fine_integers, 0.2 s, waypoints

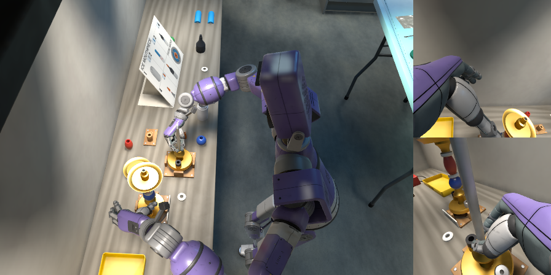R 441 -212 133, -31 58 -76, 87 50 2, 1, tips 18 32 124, 17 53 122, 6 45 63, -10 43 56. L 516 232 474, 7 -76 -64, -100 -9 0, 96, tips 15 12 123, 21 -106 124, 4 -106 125, -13 -107 122. Base. Camera 291 733 1522, 2 -59 -81, -100 -5 2
44146,-21234,13254,-12433,-21605,-4894,139,1844,3236,12362,1729,5285,12212,646,4467,6262,-995,4285,5554,51561,23209,47449,17882,-16350,8326,9600,1505,1204,12307,2108,-10568,12423,399,-10621,12530,-1252,-10690,12154,0,0,0

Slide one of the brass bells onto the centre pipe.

44009,-21574,12160,-12492,-21622,-4668,40,1644,4136,12062,1729,4985,12112,641,4478,6270,-993,4289,5548,51744,23055,47492,17889,-16357,8313,9600,1504,1204,12307,2108,-10567,12423,399,-10621,12530,-1252,-10690,12154,4,-10,-1
